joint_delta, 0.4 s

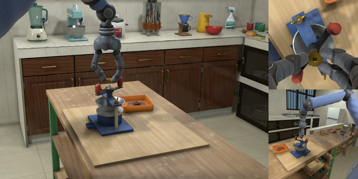R joints 140 18 -125 107 -61 38 -154, 709 -44 225, 3 -1 -100, 84 -53 3, 19, tips 0 -20 175, 15 21 178, -15 22 178. Torso joints 549. Base. Camera 207 -1338 616, 41 86 -30, 90 -43 2

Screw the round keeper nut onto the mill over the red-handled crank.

R492502500507505485507485t500508497i500492498m500494498 B500500500
